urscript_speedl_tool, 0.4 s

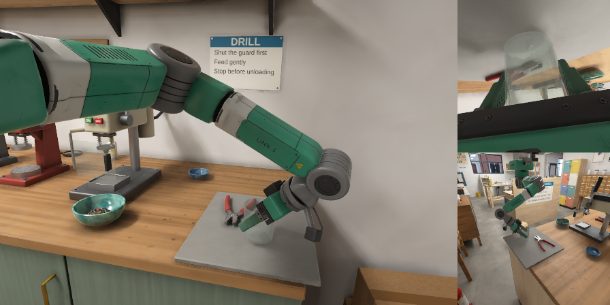R 73 319 568, -52 70 48, -68 0 -73, 76. Camera 1239, 1 26 96, 100 -3 0

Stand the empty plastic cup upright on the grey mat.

speedl(in_tool([0.013, -0.002, 0.005, 0.00, 0.00, 0.00]), a=5)
rq_move(91)
